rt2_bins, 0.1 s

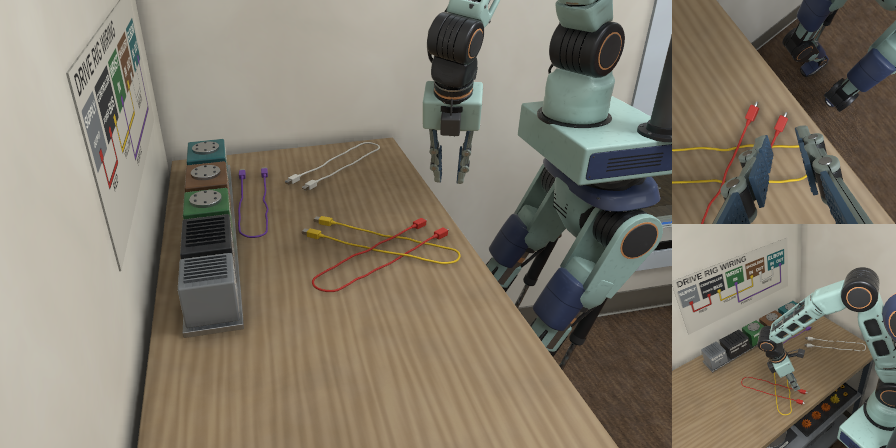R 356 138 165, -14 -29 -95, -92 40 1, 28. Base. Camera 736 1088 649, -14 -85 -51, -98 19 -3

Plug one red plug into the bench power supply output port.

0 132 122 123 126 129 113 203 128 128 128
